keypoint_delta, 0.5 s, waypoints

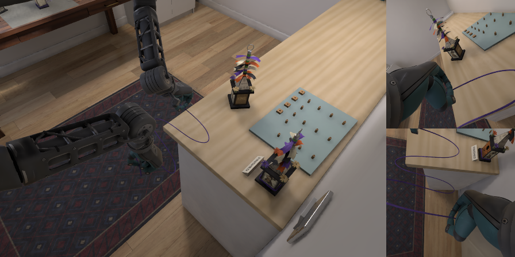R -163 649 362, -59 80 -11, 79 60 13, 0, tips 18 38 106, 19 50 107, 7 45 63, -11 43 55. L -30 680 635, -1 100 1, -66 0 -75, 0, tips 18 -39 107, 19 -51 108, 6 -45 62, -10 -43 56. Base. Camera 1612, 1 79 62, 100 -1 0

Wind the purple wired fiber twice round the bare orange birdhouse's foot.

R505500510500500501500500501t500509495i502491494m500500500r500500500 L501500512496500496502500503t501492495i502508495m500500500r500500500 B500500500
